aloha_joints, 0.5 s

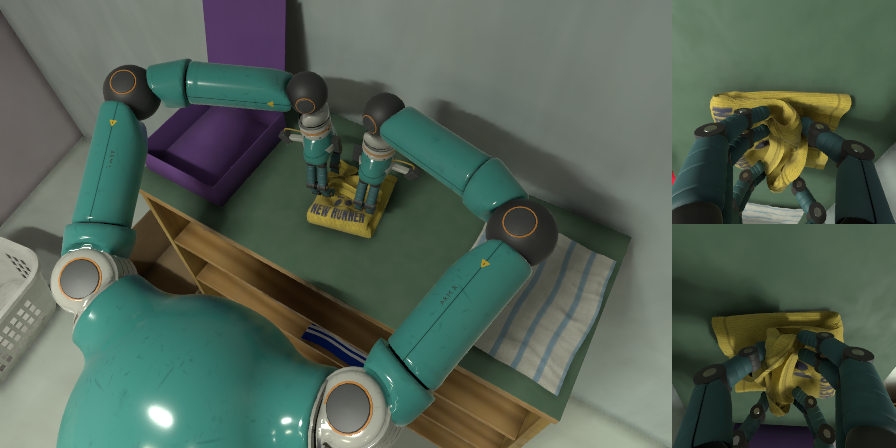R joints 137 56 -89 95 113 -81 -117, 520 -59 900, -1 10 -100, -100 -7 0, 30, tips 0 -24 145, 12 23 146, -12 23 146. L joints 140 53 -93 94 -66 78 72, 521 35 901, 1 -11 -99, 100 7 0, 30, tips 0 24 146, 12 -23 147, -12 -23 147. Torso joints 325. Base. Camera -59 -319 1758, 47 29 -83, 44 -90 -6
[2.444, 0.925, -1.617, 1.646, -1.149, 1.360, 1.258, 0.24, 0.000, 0.024, 0.146, 0.012, -0.023, 0.147, -0.012, -0.023, 0.147, 2.390, 0.976, -1.555, 1.664, 1.969, -1.422, -2.048, 0.24, 0.000, -0.024, 0.145, 0.012, 0.023, 0.146, -0.012, 0.023, 0.146, 0.325, 0.000, 0.000, 0.000]

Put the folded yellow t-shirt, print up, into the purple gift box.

[2.431, 0.906, -1.615, 1.576, -1.149, 1.377, 1.209, 0.24, 0.000, 0.024, 0.145, 0.012, -0.023, 0.147, -0.012, -0.024, 0.147, 2.376, 0.944, -1.549, 1.582, 1.964, -1.440, -2.095, 0.24, 0.000, -0.024, 0.145, 0.012, 0.023, 0.146, -0.012, 0.024, 0.147, 0.325, 0.000, 0.000, 0.000]
